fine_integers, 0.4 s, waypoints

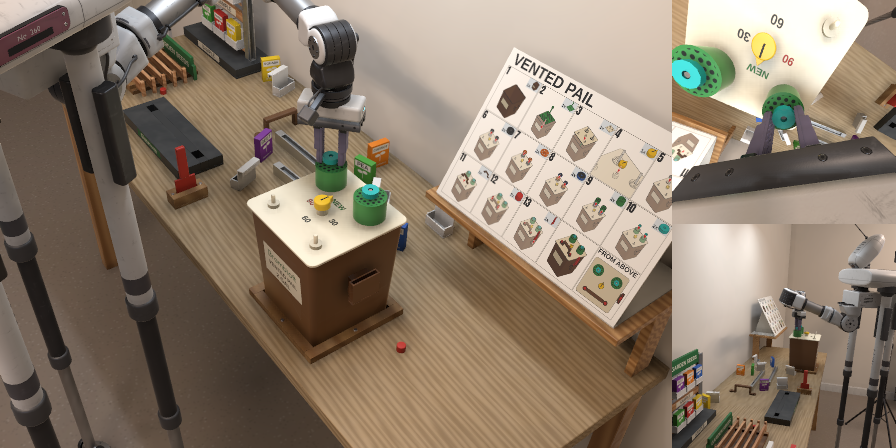R 410 -395 303, -1 0 -100, -27 96 0, 29. Base. Camera -576 -954 1117, 66 37 -65, 50 -87 1
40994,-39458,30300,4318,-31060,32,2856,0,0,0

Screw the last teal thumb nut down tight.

40992,-39467,30300,1898,-31302,13,0,-11,-26,-1
